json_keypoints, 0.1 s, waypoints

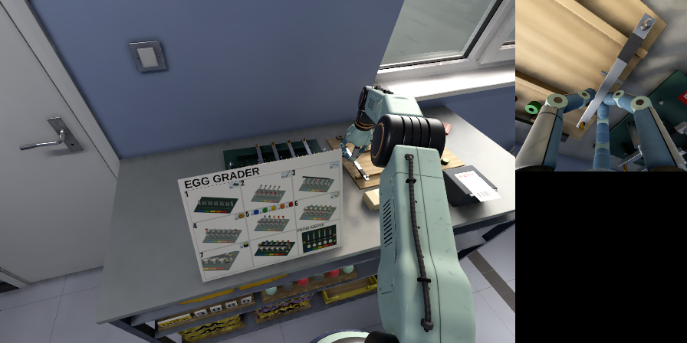R 603 -329 37, 0 0 -100, 0 100 0, 9, tips 0 -17 147, 7 7 143, -7 8 143. Base. Head -15 48. Camera 46 189 704, 65 -17 -74, -26 -97 0
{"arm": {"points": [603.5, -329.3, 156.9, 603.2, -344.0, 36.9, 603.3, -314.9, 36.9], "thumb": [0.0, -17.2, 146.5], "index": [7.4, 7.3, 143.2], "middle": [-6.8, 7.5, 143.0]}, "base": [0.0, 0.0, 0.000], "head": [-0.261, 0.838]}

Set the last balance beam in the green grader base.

{"arm": {"points": [603.8, -328.4, 187.9, 603.4, -338.5, 67.9, 603.5, -318.5, 67.9], "thumb": [0.0, -3.2, 139.5], "index": [2.8, -0.6, 139.6], "middle": [-3.8, -2.5, 140.0]}, "base": [-0.4, 0.1, 0.000], "head": [-0.265, 0.827]}
